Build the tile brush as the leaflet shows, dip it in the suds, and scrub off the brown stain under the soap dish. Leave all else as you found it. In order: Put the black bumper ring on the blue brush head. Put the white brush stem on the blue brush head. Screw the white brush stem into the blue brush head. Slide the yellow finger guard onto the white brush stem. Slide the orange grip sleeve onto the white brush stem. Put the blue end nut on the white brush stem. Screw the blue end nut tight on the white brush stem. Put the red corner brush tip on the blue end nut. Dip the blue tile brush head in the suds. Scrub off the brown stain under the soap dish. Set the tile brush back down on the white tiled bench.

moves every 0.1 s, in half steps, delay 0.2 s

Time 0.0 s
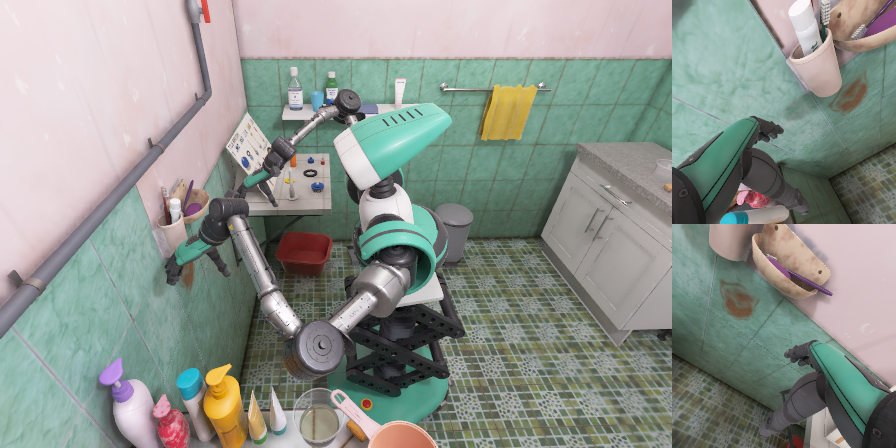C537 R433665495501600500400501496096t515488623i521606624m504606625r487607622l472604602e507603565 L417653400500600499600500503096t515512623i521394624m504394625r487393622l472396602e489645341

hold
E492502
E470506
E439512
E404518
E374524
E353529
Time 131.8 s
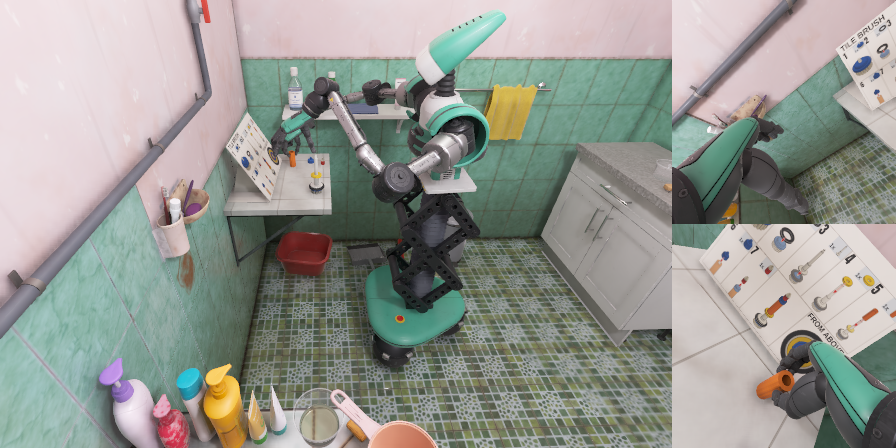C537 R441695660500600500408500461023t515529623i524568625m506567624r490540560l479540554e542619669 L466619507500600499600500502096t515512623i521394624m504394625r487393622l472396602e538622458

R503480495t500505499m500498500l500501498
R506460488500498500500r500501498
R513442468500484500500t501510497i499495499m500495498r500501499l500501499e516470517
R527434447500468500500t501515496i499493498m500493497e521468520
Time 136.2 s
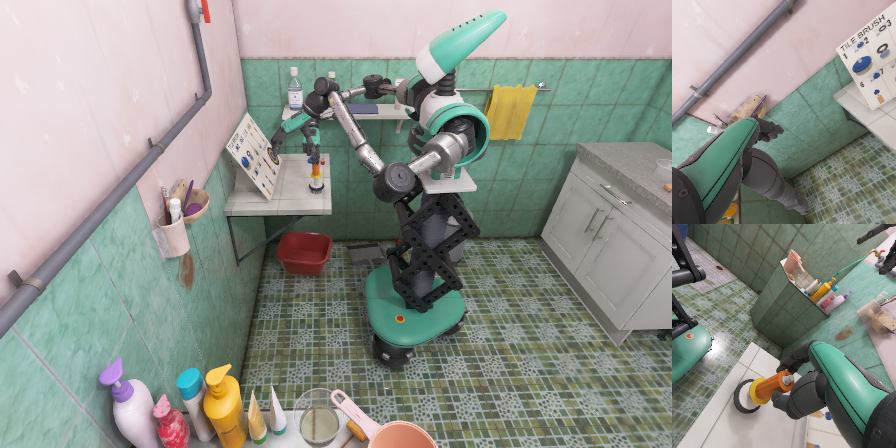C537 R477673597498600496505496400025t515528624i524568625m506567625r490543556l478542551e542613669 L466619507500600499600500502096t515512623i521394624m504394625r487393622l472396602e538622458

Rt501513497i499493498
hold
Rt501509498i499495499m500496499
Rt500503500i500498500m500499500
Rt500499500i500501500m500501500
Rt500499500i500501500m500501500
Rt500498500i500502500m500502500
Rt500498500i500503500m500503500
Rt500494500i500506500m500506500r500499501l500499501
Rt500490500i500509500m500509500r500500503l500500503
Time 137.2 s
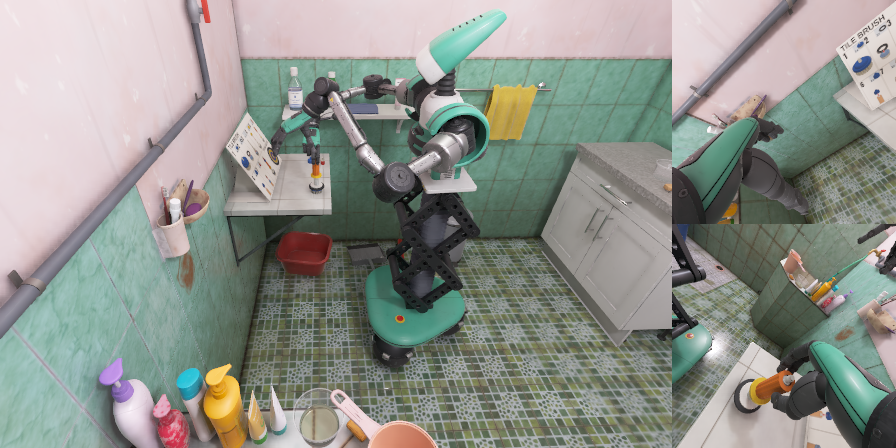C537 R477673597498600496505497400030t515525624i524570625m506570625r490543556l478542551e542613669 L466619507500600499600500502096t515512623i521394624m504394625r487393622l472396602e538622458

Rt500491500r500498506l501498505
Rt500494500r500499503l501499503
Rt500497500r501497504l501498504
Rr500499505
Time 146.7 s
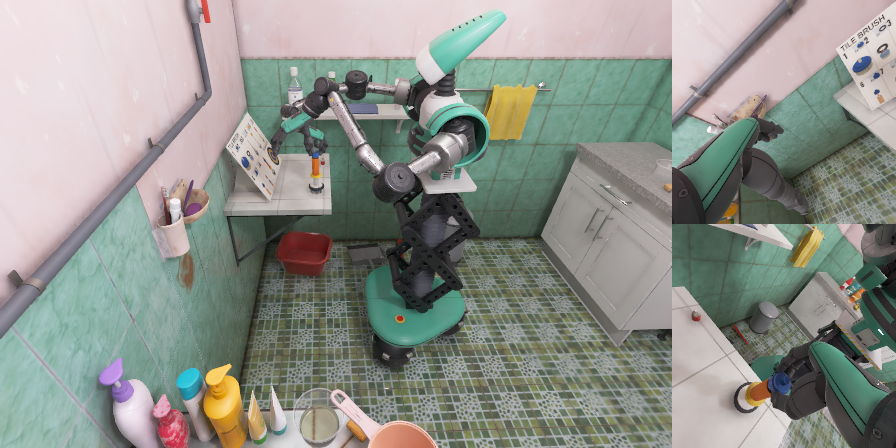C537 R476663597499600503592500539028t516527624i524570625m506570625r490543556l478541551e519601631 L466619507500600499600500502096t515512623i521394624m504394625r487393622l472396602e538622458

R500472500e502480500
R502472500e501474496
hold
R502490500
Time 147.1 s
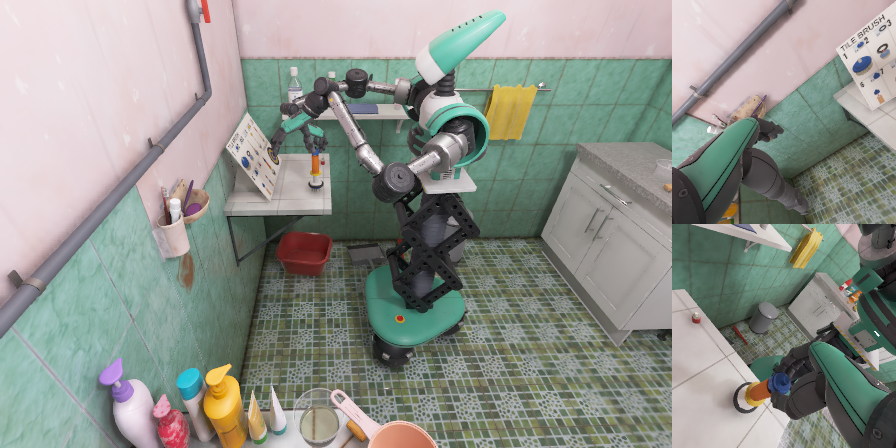C537 R476659597499600503592500538028t516527624i524570625m506570625r490543556l478541551e520598631 L466619507500600499600500502096t515512623i521394624m504394625r487393622l472396602e538622458

hold
hold
R500498500
hold
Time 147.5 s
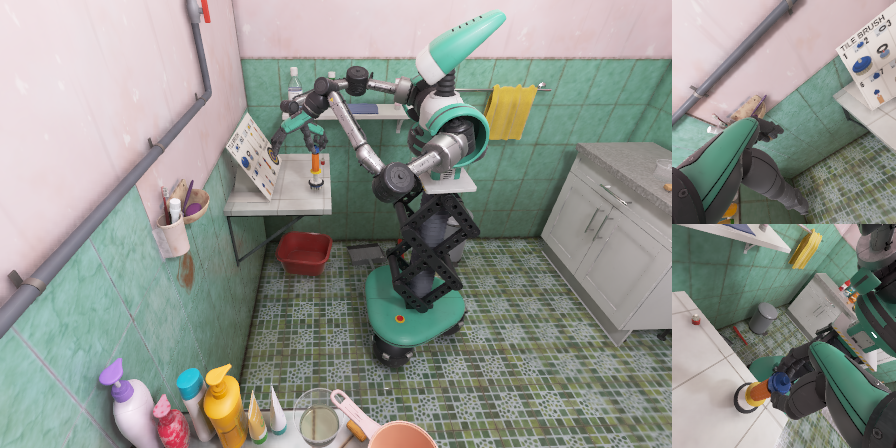C537 R476658597499600503592500538028t516527624i524570625m506570625r490543556l478541551e520597631 L466619507500600499600500502096t515512623i521394624m504394625r487393622l472396602e538622458

hold
hold
hold
R497504503500500498500
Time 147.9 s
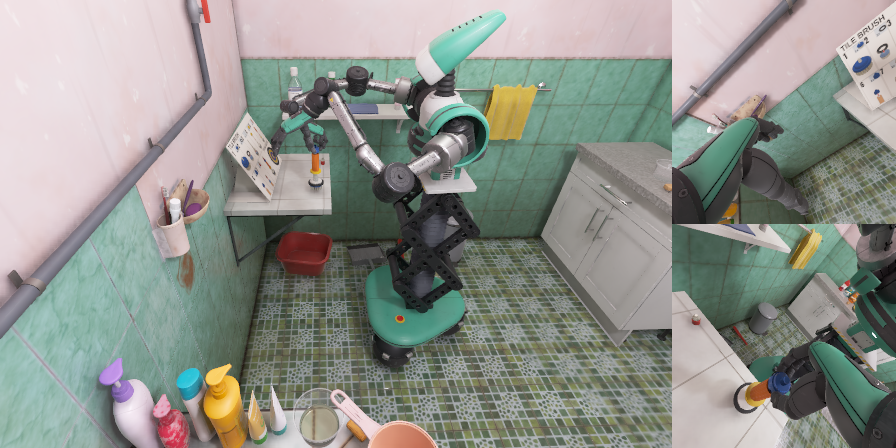C537 R476658597499600503592500538028t516527624i524570625m506570625r490543556l478541551e520597631 L466619507500600499600500502096t515512623i521394624m504394625r487393622l472396602e538622458

R493508504499500496500
R493506504
hold
R500498500
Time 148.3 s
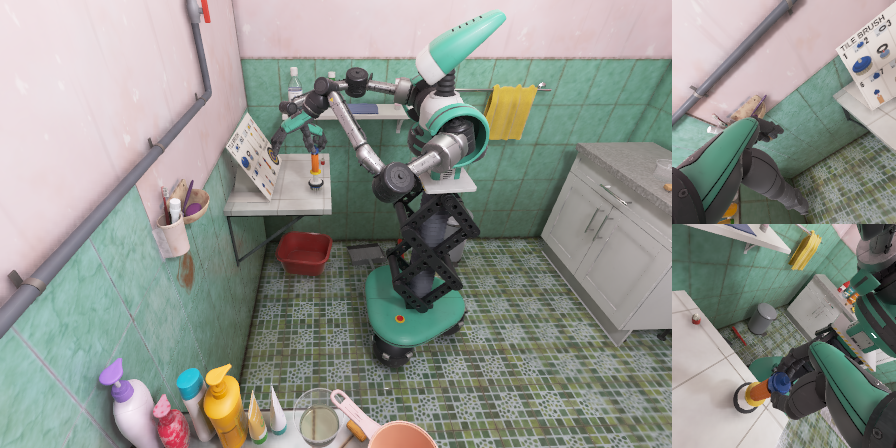C537 R475660598501600502592498538028t516527624i524570625m506570625r490543556l478541551e519599629 L466619507500600499600500502096t515512623i521394624m504394625r487393622l472396602e538622458

Rt500516495
hold
hold
hold
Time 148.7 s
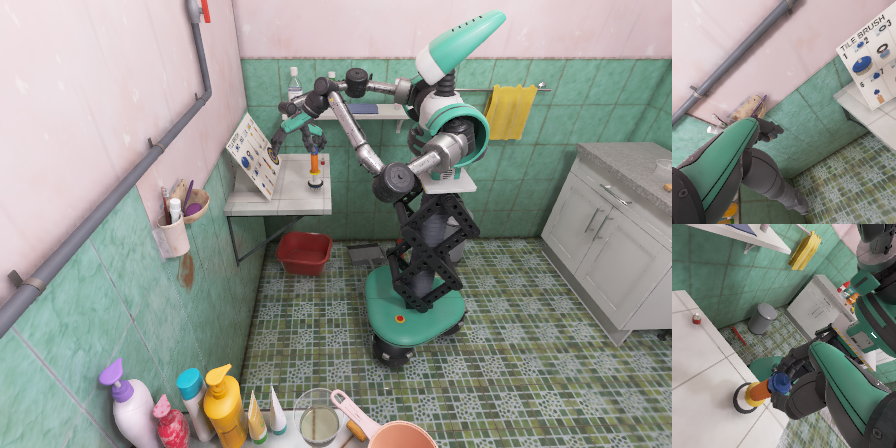C537 R475660598501600502592498538028t515527624i524570625m506570625r490543556l478541551e519599629 L466619507500600499600500502096t515512623i521394624m504394625r487393622l472396602e538622458

Rt502518495i499490498m500492498
hold
hold
R500504500
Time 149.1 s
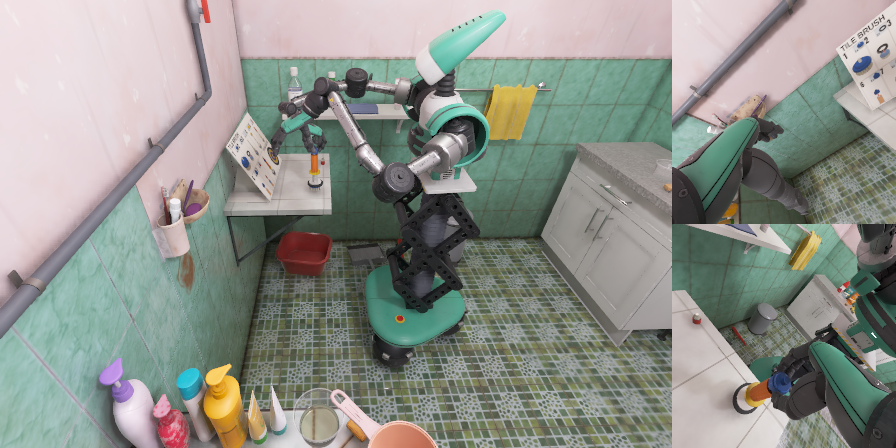C537 R474660598501600502592498538028t515527624i524570626m506570625r490543556l478541551e519599629 L466619507500600499600500502096t515512623i521394624m504394625r487393622l472396602e538622458

R500508500500510500500t502516495m500493497
R500508502500550500500e503508512
R501502504500594500500t501515496i498491498m500493498e505510532
R499498506500616500500m500494498
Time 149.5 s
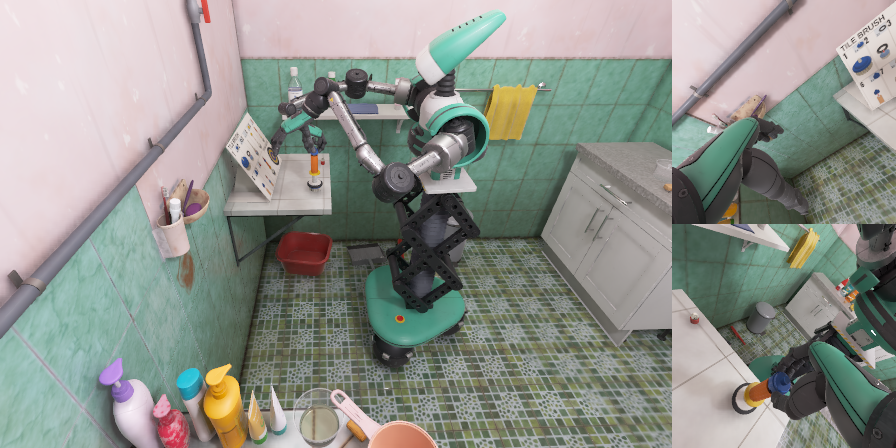C537 R474661598501600502598499518028t516527624i524570626m506570625r490543556l478541551e519600630 L466619506500600499600500502096t515512623i521394624m504394625r487393622l472396602e538622458

R501496506498620498500t501516496m500493498e524504579
R501496504498622500500
R501496504500622500500e548490602
R502494502498622500500
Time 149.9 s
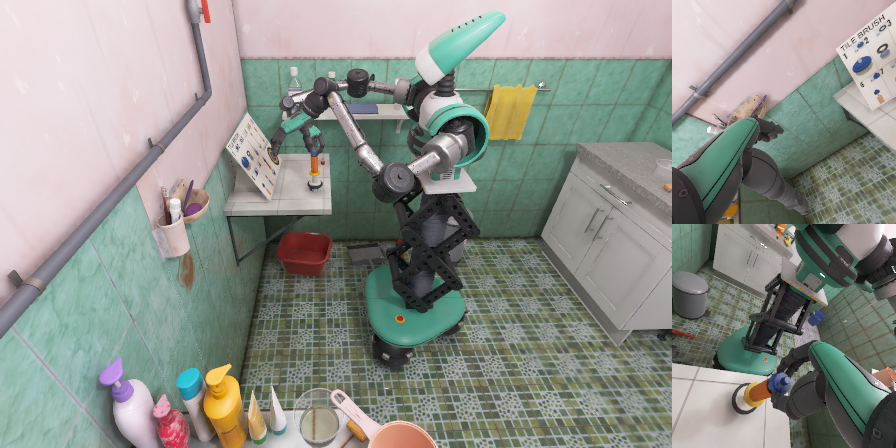C537 R474661598502600501585499448028t516527624i524570626m506570625r490543556l478541551e523601644 L466619507500600499600500502096t515512623i521394624m504394625r487393622l472396602e538622458

R502494502498622500500e573482605
R502494502498622500500
R502496502496618501500e582476580
R504496499497610503500
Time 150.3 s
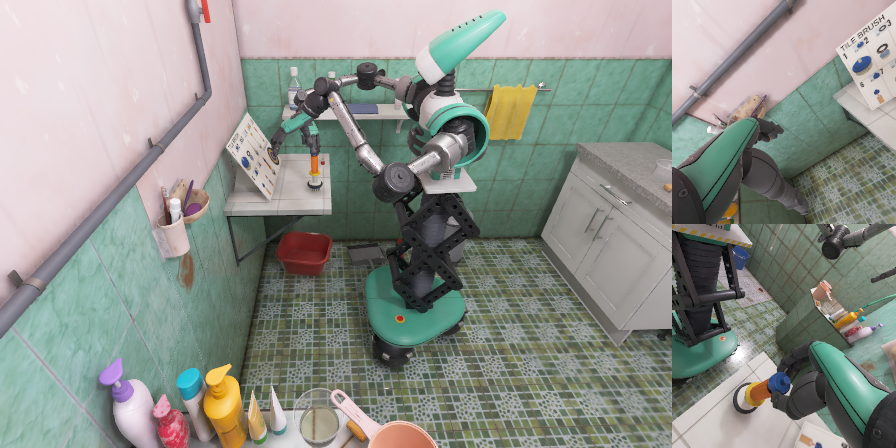C537 R475661599502600500507500400028t516527624i524570626m506570625r490543556l478541551e537598663 L466619507500600499600500502096t515512623i521394624m504394625r487393622l472396602e538622458

R503494497497602503500e560460540
R503496493496590501500
R501494494498576500500
R501494494498566500500
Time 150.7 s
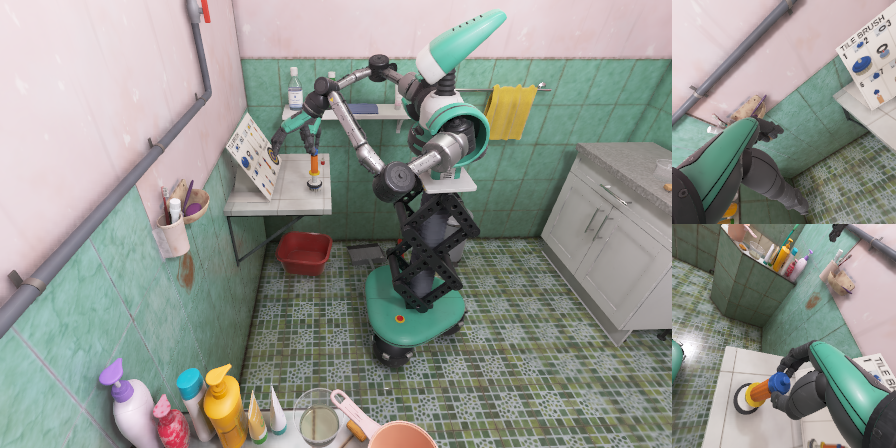C537 R475662599501600498442499418028t516527624i524570626m506570625r490543556l478541551e548591672 L466619507500600499600500502096t515512623i521394624m504394625r487393622l472396602e538622458

R502496498500564500500e508462492
R503500497500568500500e502492498
R502498498500572500500e492520502
R500498500500574500500e484536502
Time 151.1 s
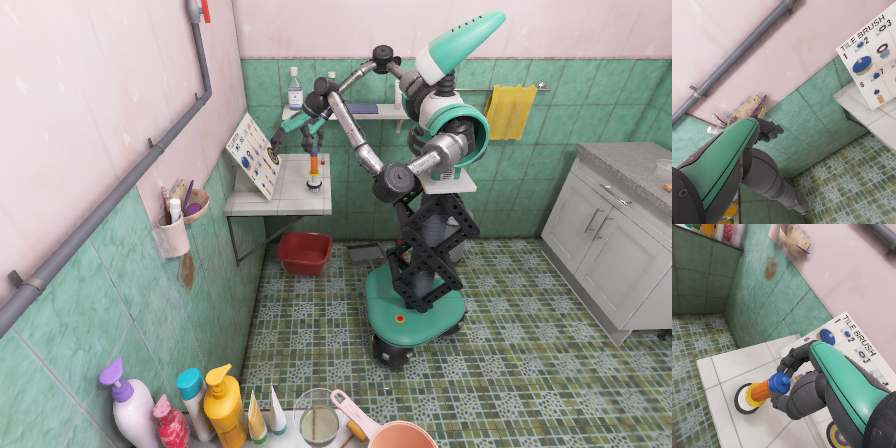C537 R476662598500600498412499453028t516527624i524570626m506570625r490543556l478541551e550584671 L466619507500600499600500502096t515512623i521394624m504394625r487393622l472396602e538622458

R498496500500586500500e470540493
R500500500500604500500
R499500496500616500500
R499500494500620500500
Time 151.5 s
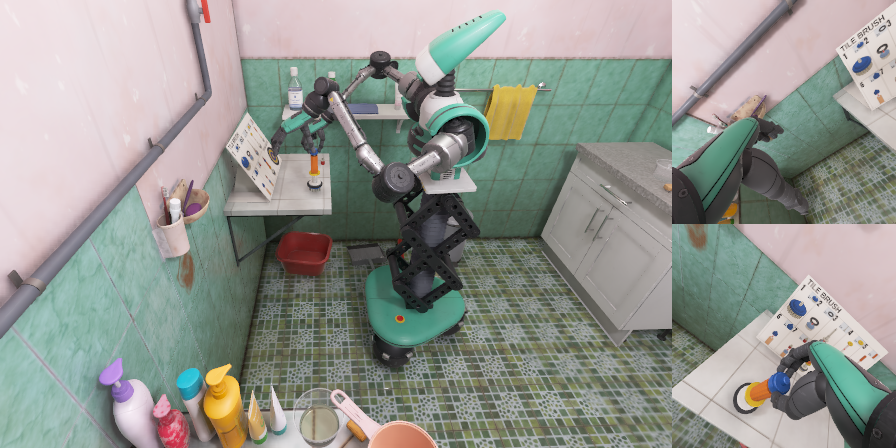C537 R476661598499600498400499504028t516527624i524570626m506570625r490543556l478541551e545590669 L466619507500600499600500502096t515512623i521394624m504394625r487393622l472396602e538622458

R499500494502622498500e422488401
R501500496501622496500e432488397
R502500498501620496500e443496400
R502502500501620496500
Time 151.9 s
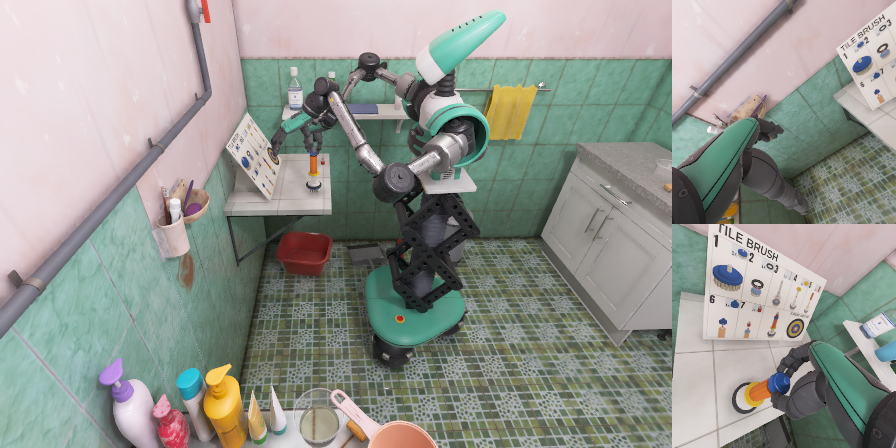C537 R475661598497600499436499577028t516527624i524570626m506570625r490543556l478541551e530588651 L466619506500600499600500502096t515512623i521394624m504394625r487393622l472396602e538622458

R502502500501622496500e460516415
R503502497501622496500e473498416
R502500498501592496500e484494438
R502496498500546498500
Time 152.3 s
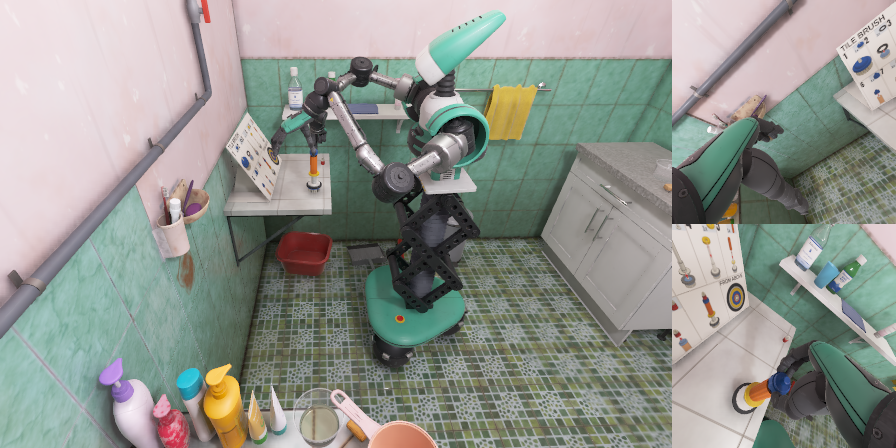C537 R475662598498600502525498597028t516527624i524570626m506570625r490543556l478541551e522589634 L466619507500600499600500502096t515512623i521394624m504394625r487393622l472396602e538623458

hold
hold
hold
hold
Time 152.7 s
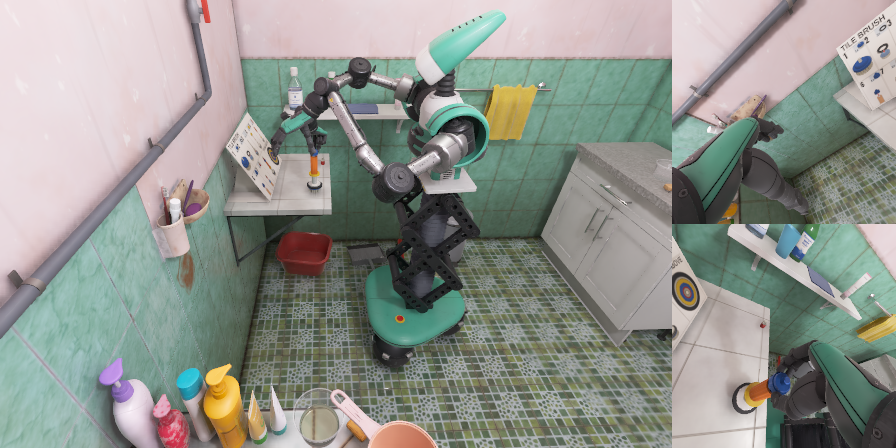C537 R475662598499600502535498594028t516527624i524570626m506570625r490543556l478541551e521589631 L466619507500600499600500502096t515512623i521394624m504394625r487393622l472396602e538622458

hold
hold
hold
hold
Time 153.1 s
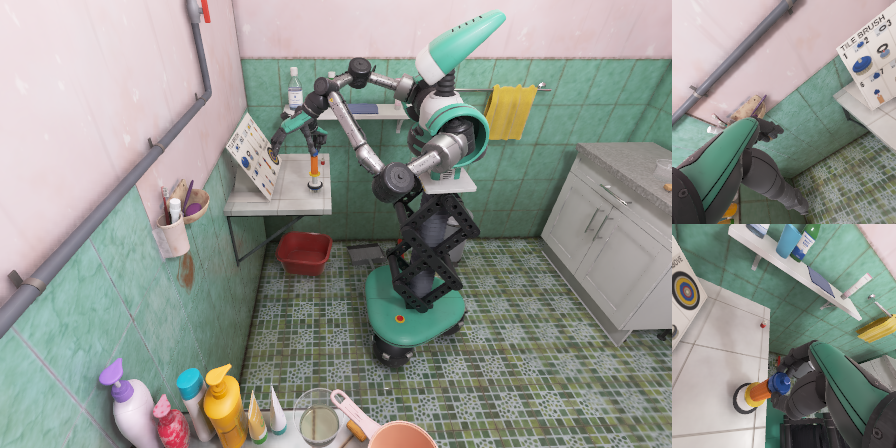C537 R475662597499600502535498594028t516527624i524570626m506570625r490543556l478541551e521589631 L466619506500600499600500502096t515512623i521394624m504394625r487393622l472396602e538622458

hold
R500498500
hold
hold
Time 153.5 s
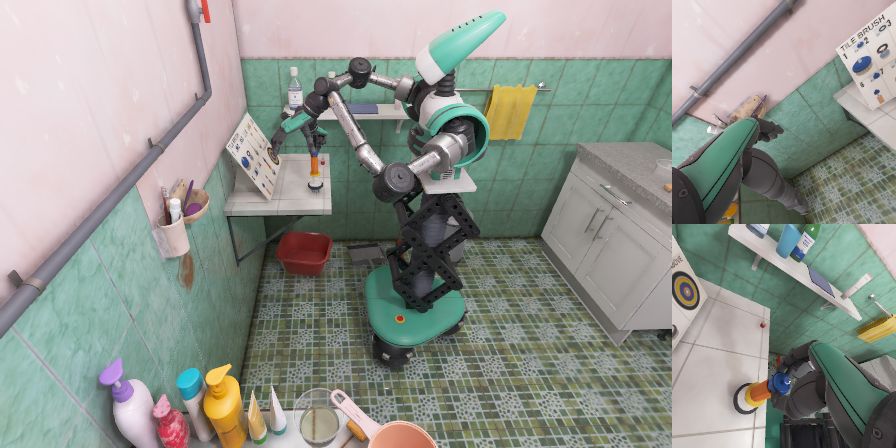C537 R475662598499600502535499594028t516527624i524570626m506570625r490543556l478541551e521589631 L466619507500600499600500502096t515512623i521394624m504394625r487393622l472396602e538622458

hold
hold
hold
hold
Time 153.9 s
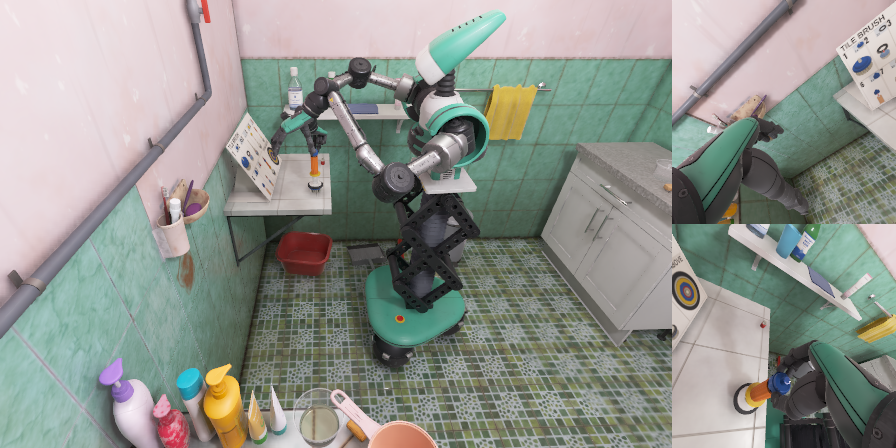C537 R475662598499600502535499594028t516527624i524570626m506570625r490543556l478541551e521589631 L466619507500600499600500502096t515512623i521394624m504394625r487393622l472396602e538622458

hold
hold
hold
hold
